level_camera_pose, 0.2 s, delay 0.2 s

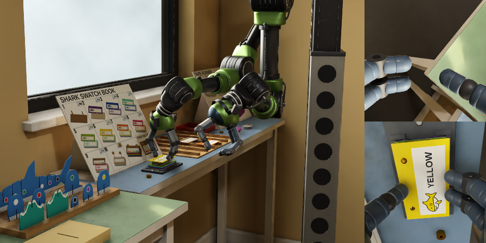R -67 459 1922, 2 100 0, 89 -2 -45, 39, tips 0 -27 145, 12 29 147, -12 29 147. L 92 363 1535, -23 85 -47, -92 -35 -17, 27, tips 0 23 129, 12 -22 131, -12 -22 131. Base. Camera 1270, 0 18 98, 100 0 0
R483615731502600500589498455039t500500500i500500500m500500500 L523591634477585453408465483027t500500500i500500500m500500500 B500500500

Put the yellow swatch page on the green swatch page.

R483617731502600500589498455024t500511497i500490498m500490498 L523591634476585453408465483028
